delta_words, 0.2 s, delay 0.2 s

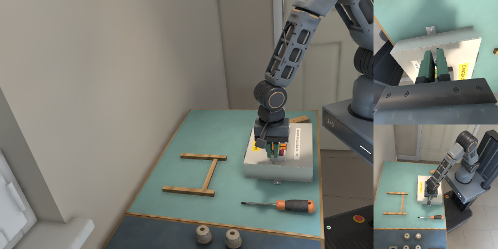R 170 591 820, 1 100 0, -95 1 31, 8. Base. Camera 703, -8 49 87, 99 16 0

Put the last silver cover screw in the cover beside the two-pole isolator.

R down 20 near 1 tipaway 0 close 1 B500500500
